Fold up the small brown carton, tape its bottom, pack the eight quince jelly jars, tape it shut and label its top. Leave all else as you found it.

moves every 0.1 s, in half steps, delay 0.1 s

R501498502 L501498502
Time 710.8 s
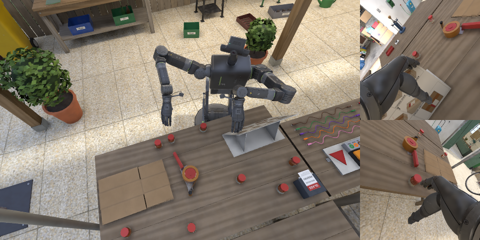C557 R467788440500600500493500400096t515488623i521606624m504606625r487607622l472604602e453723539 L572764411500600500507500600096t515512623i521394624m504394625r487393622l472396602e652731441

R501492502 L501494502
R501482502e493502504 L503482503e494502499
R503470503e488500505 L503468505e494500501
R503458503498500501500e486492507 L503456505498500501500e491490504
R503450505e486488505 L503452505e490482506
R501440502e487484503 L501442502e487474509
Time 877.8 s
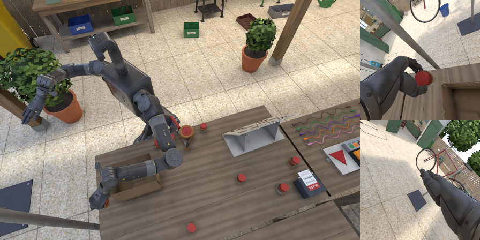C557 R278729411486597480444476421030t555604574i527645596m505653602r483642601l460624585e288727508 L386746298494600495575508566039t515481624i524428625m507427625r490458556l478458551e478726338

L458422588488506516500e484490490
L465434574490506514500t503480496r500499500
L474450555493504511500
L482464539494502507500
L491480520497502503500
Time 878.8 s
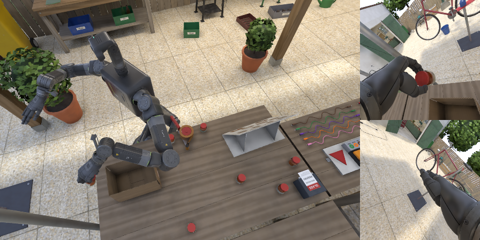C557 R278729411486597480444476421030t555604574i527645596m505653602r483642601l460624585e289727508 L376729318481597485576524561039t516482624i524428625m507427625r490457556l478458551e473725335

B500497508
B500495517
B500492526
Rr500503496 B500490534
B500487541
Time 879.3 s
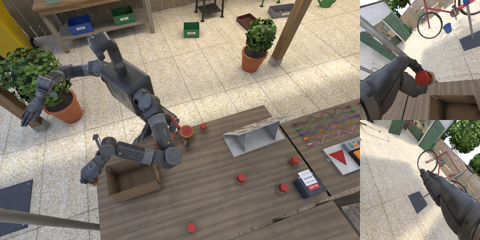C557 R279729406487597480448476418030t555604574i527645596m505653602r482642601l460624585e283727502 L382729317482597484572524565039t516482624i524428625m507427625r490457556l478458551e479725342

B500485548
B500483555
B500481563
B500479567
B500478573
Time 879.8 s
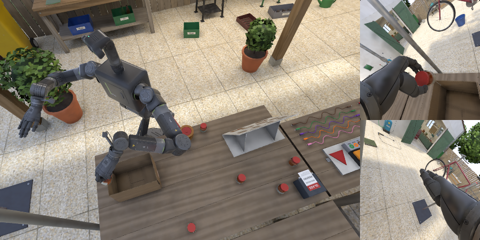C557 R283729387491597477465476409030t555604574i527645596m505653602r483642601l460624585e268727482 L401729321485597481558524578039t516482624i524428625m507427625r490457556l478458551e492725365

B500477576
Lt500480496 B501475581
B501474584
B501474585
B501473587
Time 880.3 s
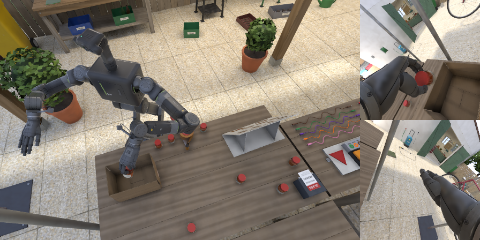C557 R296729363498597476492476403030t555604574i527645596m505653602r483642601l460624585e255727448 L428729332491597477534524591039t515482624i524428625m507427625r490457556l478458551e503725401

B501472589
B501473589
B501474586
B501474586
B500474584
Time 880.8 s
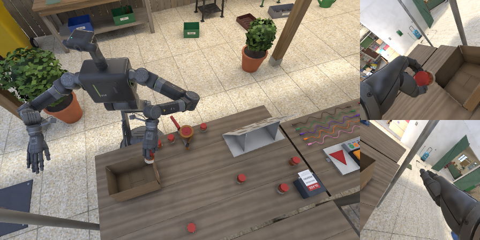C557 R317729341506597476522476406030t555604574i527645596m505653602r483642601l460624585e252727409 L452729353499597476504524597039t515482624i524428625m507427625r490457556l478458551e503725441

B500476578
Lt503480496 B500477575
B501478571
L500498502 B501480564
B500482558
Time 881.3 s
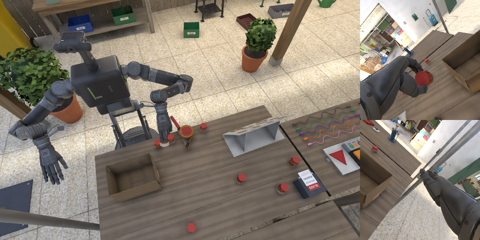C557 R341729328512597479547476415030t555604574i527645596m505653602r483642601l460624585e259727377 L467729376505597476478524594039t516482624i524428625m507427625r490457556l478458551e492725474

B500484551
B500486545
B500489538
B499491530
B500494521
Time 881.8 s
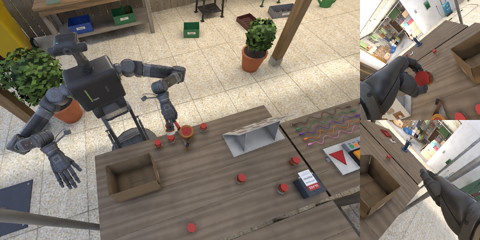C557 R356729324515597481561476424030t555604574i527645596m505653602r483642601l460624585e267727360 L473729392509597478462524589039t516482624i524428625m507427625r490457556l478458551e483725492

B500496513
hold
hold
hold
hold
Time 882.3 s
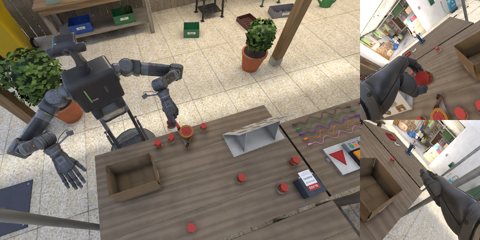C557 R360729323516597482563476426030t555604574i527645596m505653602r483642601l460624585e268727357 L474729395510597478459524588039t516482624i524428625m507427625r490457556l478458551e481725494

hold
L496498499
L481502483504506501500
L464508462510514500500
L443516439516522502500
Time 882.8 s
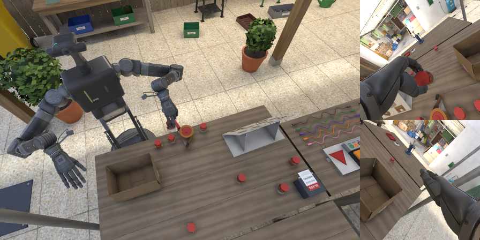C557 R360729323516597482563476426030t555604574i527645596m505653602r483642601l460624585e268727357 L471730392509598481463521590039t516482624i524428625m507427625r490457556l478458551e481726489

L429522421522528501500
L417526410524532502500
L412526404526534502500
L412526406524534502500
L411526408524534502500
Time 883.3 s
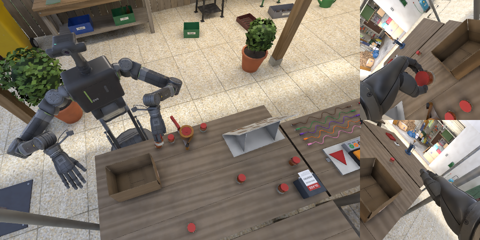C557 R360729323516597482563476426030t555604574i527645596m505653602r483642601l460624585e268727357 L452737371504600500488500599039t516482624i524428625m507427625r490457556l478458551e475728457

L411526408524534502500t500480496m500510497
L413526409524534504500
L422522417522530503500
L433520430518526502500
L451514449512518501500
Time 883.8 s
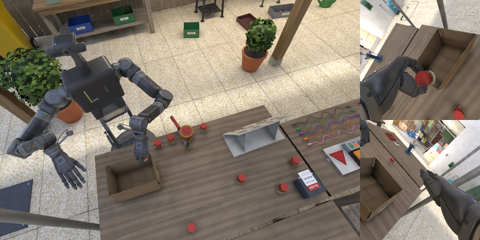C557 R359729323516597482563476426030t555604574i527645596m505653602r483642601l460624585e268727357 L432744350505598520515480597039t515482624i524428625m507427625r490457556l478458551e460723430

L465510465508514502500
L483502484504506501500
hold
Rr500499500 L500498502500500500500t503480496
Rr500503496 L501496502
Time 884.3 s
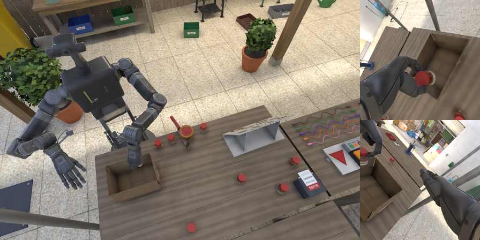C557 R359729323516597482563476426030t555604574i527645596m505653602r483641602l460624585e268727357 L427745345505597524521476595039t515482624i524428625m507427625r490457556l478458551e454721425

hold
hold
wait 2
L503496505
hold
hold
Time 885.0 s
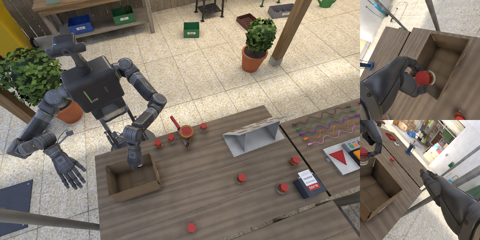C557 R359729323516597482563476426030t555604574i527645596m505653602r483642601l460624585e268727357 L427745345505597524521476595039t516482624i524428625m507427625r490457556l478458551e454721425

hold
L502516507
L504536509
L507562512
L507574512
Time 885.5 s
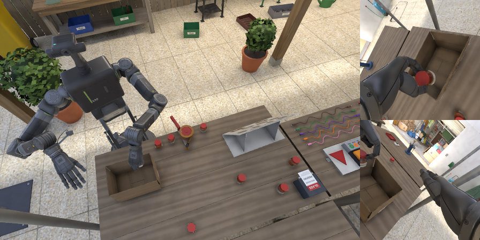C557 R359729323516597482563476426030t555604574i527645596m505653602r483642601l460624585e268727357 L428752346505597524521476595039t516482624i524428625m507427625r490457556l478458551e455726427

L509586515e508544527
L509590515e508542527
L507590514
L505584512
L504574507
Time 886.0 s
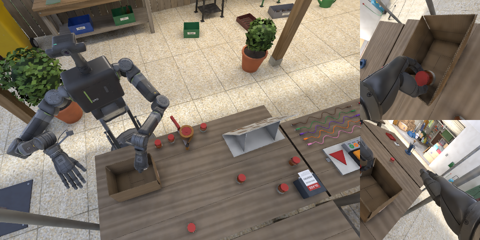C557 R359729323516597482563476426030t555604574i527645596m505653602r483642601l460624585e268727357 L429774348505597524521476595039t516482624i524428625m507427625r490457556l478458551e456736433

L504570507
Rr500499500 L503564505
Rr500503496 L503562505
L501556502
Rr499505494 L499552504
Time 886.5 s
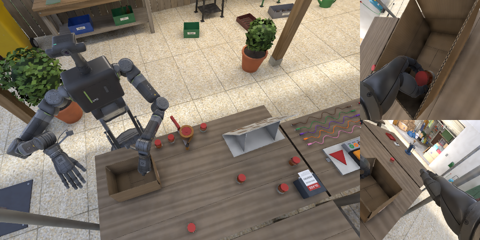C557 R359729323516597482563476426030t555604574i527645596m505653602r483641602l460624585e268727357 L430791349505597524521476595039t516482624i524428625m507427625r490457556l478458551e454744435

L499546504
L500540502
Rr500499500 L501530502
Rr500503496 L500522502
hold
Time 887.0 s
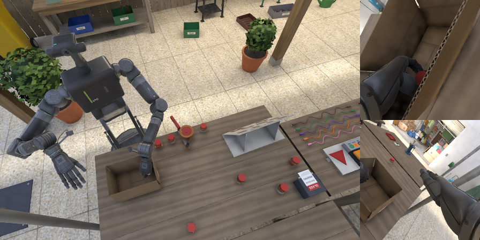C557 R359729323516597482563476426030t555604574i527645596m505653602r483640603l460624585e268727357 L430801349505597524521476595039t516482624i524428625m507427625r490457556l478458551e451748436

hold
hold
L501498502t501485497i499507499m500508498
Rr500499500 Lt500495499i500503499m500503499
Rr500503496 Lt500501500i500499500m500499500
Lt500501500i500499500
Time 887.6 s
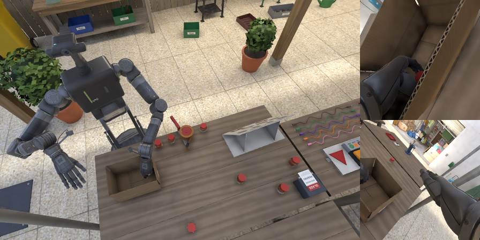C557 R359729323516597482563476426030t555604574i527645596m505653602r483640603l460624585e268727357 L430802349505597524521476595041t516483624i524427625m507427625r490457556l478458551e451748436

Lt500501500i500498500m500498500
Lt500502500i500498500m500498500
Lt500505500i500494500m500494500r500501501l500501501
Li499493500m500494500r500500503
Lr500501504l501502505
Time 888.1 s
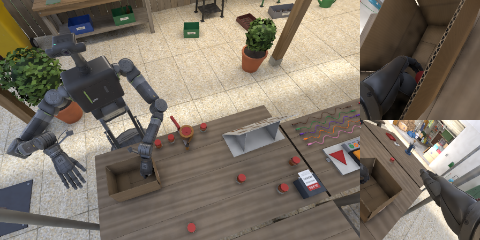C557 R359729323516597482563476426030t555604574i527645596m505653602r483642601l460624585e268727357 L430801349505597524521476595052t516488624i524420625m507420625r490458557l478459552e451748436

Rr500499500 Li500498500r500503505l501501503
Rr499503496 Lr500502506l501501506
Lt499500500m499499500
Lr500499503l500501504
Lr500500502
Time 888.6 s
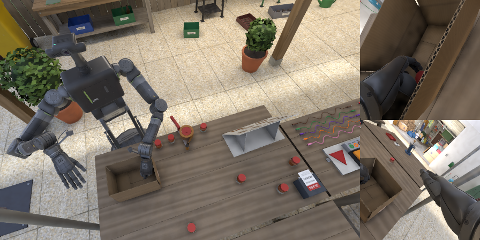C557 R359729323516597482563476426030t555604574i527645596m505653602r482642601l460624585e268727357 L430802349505597524521476595056t515489624i524418625m506418625r490459565l478461559e451748436

Rr500503496
hold
L501484504t500501500i500499500m500499500
L501458504
L500422502
L500394500
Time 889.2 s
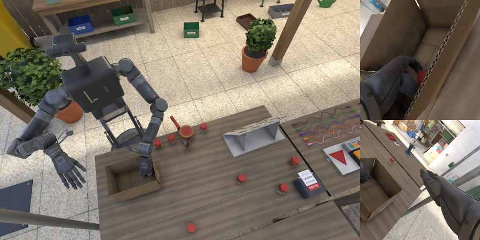C557 R359729323516597482563476426030t555604574i527645596m505653602r483642601l460624585e268727357 L430795349505597524521476595057t515489624i524417625m506417625r490460566l478461560e453746436

L497374497e519444480
L493366496
L489360493
L486358490
L499380512500498500500
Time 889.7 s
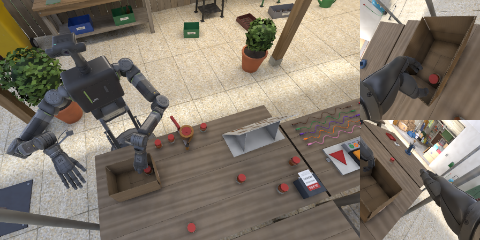C557 R359729323516597482563476426030t555604574i527645596m505653602r483642601l460624585e268727357 L428762347506597523521476595057t515489624i524417625m506417625r490460566l478461560e456731430

L525422549500494500500
L553476587500492500500
L565522604500490502500
L570554610502490500500e560538609
L568562607502490500500
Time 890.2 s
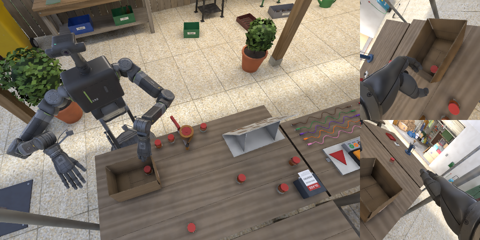C557 R360729323516597482563476426030t555604574i527645596m505653602r483642601l460624585e268727357 L439758366504597523515477596057t515489624i524417625m506417625r490460566l478461560e468733446

L565562604502492500500
L566562607502490500500
L568562607500490500500
L568562607500490500500
L564558600500492500500
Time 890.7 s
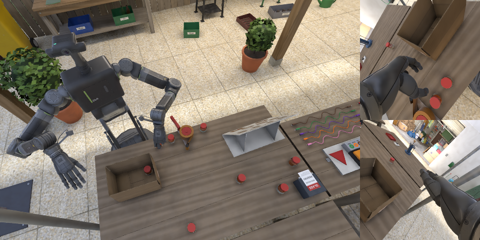C557 R359729323516597482563476426030t555604574i527645596m505653602r483642601l460624585e268726358 L456773391502597524507476597057t515489624i524417625m506417625r490460566l478461560e476738477

L556552590502492500500
L544540571500494500500
L532530553500496500500
L521518534500496500500
hold
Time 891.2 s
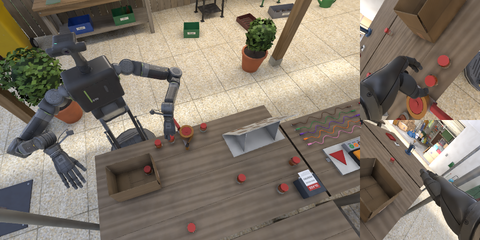C557 R360729323516597482563476426030t555604574i527645596m505653602r483642601l460624585e268726358 L466783408501597524502476597057t515489624i524417625m506417625r490460566l478461560e477735497

hold
L500498500
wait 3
L498498500
hold
hold
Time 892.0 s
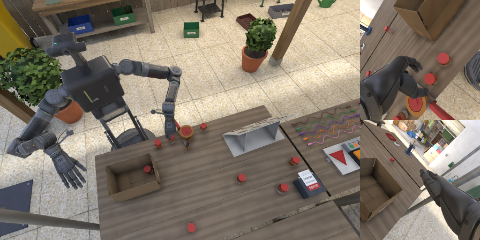C557 R360729323516597482563476426030t555604574i527645596m505653602r483642601l460624585e268726358 L466783408500597524502476597057t515489624i524417625m506417625r490460566l478461560e477735497

hold
L500514502t500504500i500496500m500496500
L501532502
L501554504
L501564504
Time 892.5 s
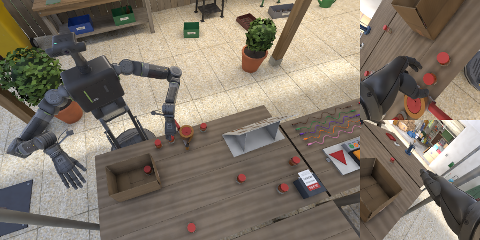C557 R360729323516597482563476426030t555604574i527645596m505653602r483642601l460624585e268726358 L467789408500597524502476597064t515493624i524414625m506413625r490460566l478461560e476737498

L500566502
L500558502
L500546502
L500532502
L498518500
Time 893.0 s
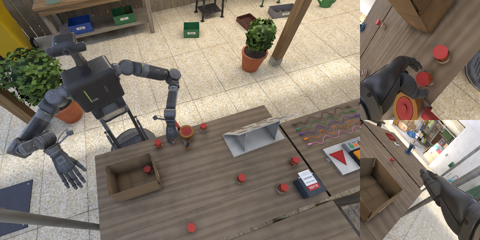C557 R360729323516597482563476426030t555604574i527645596m505653602r483642601l460624585e268726358 L467803409500597524502476597065t515493624i524413625m506413625r490460566l478461560e474742498

hold
L500498500
hold
Rr500499500
Rr500503496
Lt500496500i500503500m500503500
Lt500491500i500509500m500508500
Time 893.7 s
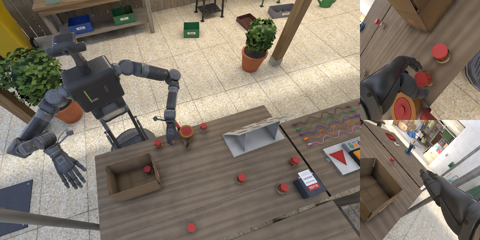C557 R360729323516597482563476426030t555604574i527645596m505653602r483641603l460624585e268726358 L467804409500597524502476597065t515493624i524413625m506413625r490460566l478461560e474742498

Lt500487500i500512500m500512500
Lt500489500i500512500m500512500
Lt500490500i500505500m500510500
Lt500503500i500505500m501500500
Lt501497499i499502500m500502499
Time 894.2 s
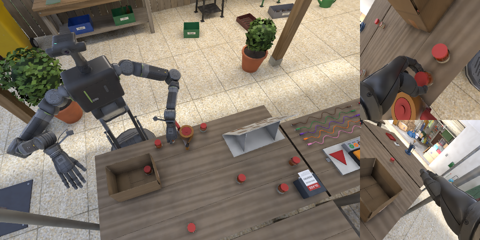C557 R360729323516597482563476426030t555604574i527645596m505653602r483642601l460624585e268726358 L467804409500597524502476597041t515482625i524426625m506426626r490460566l478461560e474742498

Lt501489498i499506499m500506498r500500498l501499498
Lt502479496i499508498m499509497r500500497l501499497
Li499509498m500509497r500500497
Lt501486498i499507499m500508498r500500497l501500497
Lr500500497
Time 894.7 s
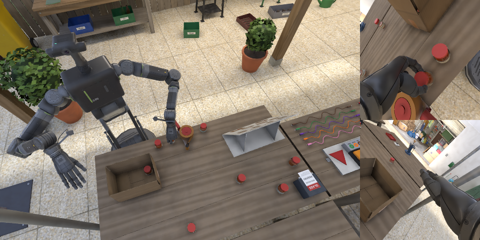C557 R360729323516597482563476426030t555604574i527645596m505653602r483642601l460624585e268726358 L467804409500597524502476597039t515481624i524428625m506426625r490460563l479460557e474742498

Lr500500497l501499498
Lr500500497l500500498
hold
Lt500486497r500499497l500500498
L500484502
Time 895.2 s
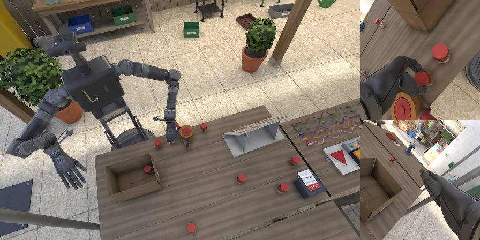C557 R360729323516597482563476426030t555604574i527645596m505653602r483642601l460624585e268726358 L467804409500597524502476597039t515481624i524428626m506426625r490460559l479460553e474742498

L500460502
L499426498r500499499l500499499
Rr500499500 L495398495t501485498m500509498
Rr499503496 L485382484500502500500t501483497i499509498m500510497r500499499l500499499e519466474
L473380469500504500500t501481496i499510498m500511497r499499499l500499499e518474453
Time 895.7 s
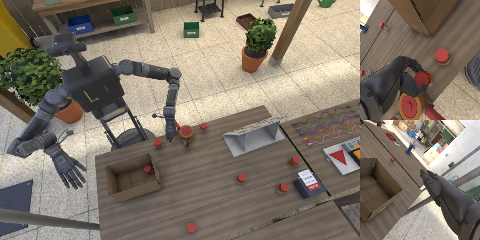C557 R360729323516597482563476426030t555604574i527645596m505653602r483640603l460624585e268727358 L466789408501597524502476597039t515481624i524428626m506426625r490458557l478459552e477737496

L459386449500506500500t502480496e512486425
L446394433500506500500
Rr500503496 L442402426502506500500r500499500
L440406424502506500500
L440406424500506500500
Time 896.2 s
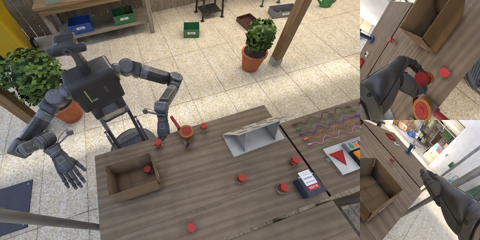C557 R360729323516597482563476426030t555604574i527645596m505653602r482642601l460624585e268727357 L455763393502597524506476597039t515481624i524428625m506426625r490457556l478458551e478734473

L438408425500506500500
L435416422500508500500
L430432415498508500500
L424458405498508500500
L421484400500508500500
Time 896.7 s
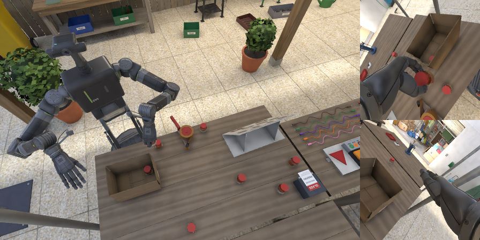C557 R360729323516597482563476426030t555604574i527645596m505653602r483642601l460624585e268727357 L439743373503597524512476596039t515481624i524428625m506426625r490457556l478458551e469726444

L420502398500510500500
L420512400498510500500
L426528408498508500500
L437552423498506501500
L455576448498506501500
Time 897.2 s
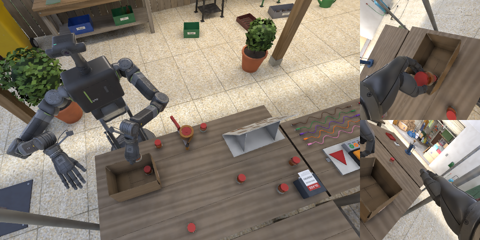C557 R359729323516597482563476426030t555604574i527645596m505653602r483642601l460624585e268727357 L420746348505597525519474595039t515481624i524428625m506426625r490457556l478458551e452723423

L479598478e480542499
L498604501
L505606512
L503598511
L502592509
